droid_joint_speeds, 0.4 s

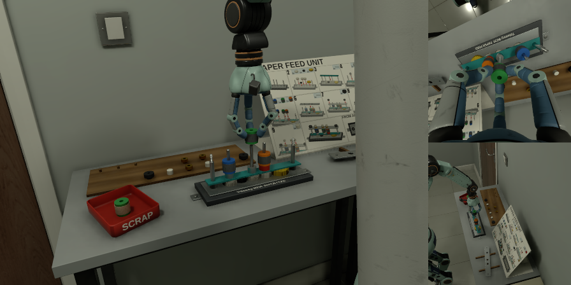R joints -9 16 117 -2 38 -28, 401 65 142, 0 0 -100, 78 63 0, 27, tips 0 -22 146, 18 10 146, -19 11 146. Torso joints 271. Base. Camera -199 371 357, 89 -31 -34, -36 -93 -7

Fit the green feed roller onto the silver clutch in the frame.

[0.00, 0.03, 0.00, 0.00, -0.03, 0.00, 0.91, 0.000, 0.000, 0.000, 0.000, 0.000, 0.000, 0.000, 0.000, 0.000, 0.000, 0.000, 0.000, 0.000]
